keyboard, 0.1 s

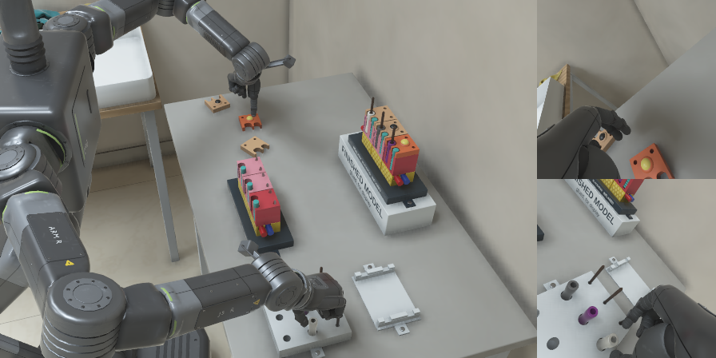R 77 948 651, 0 100 -1, 81 0 59, 17, tips 15 24 124, 15 69 125, 7 44 74, -10 40 66, -22 39 59. L -59 962 1354, 0 100 0, 23 0 -97, 72, tips 15 -3 124, 24 -90 126, 7 -90 125, -10 -40 66, -22 -39 59. Base. Camera 1037, -1 68 73, 100 1 0

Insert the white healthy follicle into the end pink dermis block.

R> x1
